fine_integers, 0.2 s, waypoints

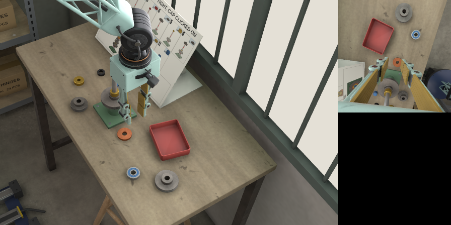R 834 -385 134, 1 -1 -100, -100 -7 -1, 42. Camera 309 -1225 1379, 39 49 -78, 84 -54 7
83368,-38475,13385,22945,-21360,230,4249

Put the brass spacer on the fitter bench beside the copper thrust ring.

83410,-33361,14317,22985,-21373,-21,4249
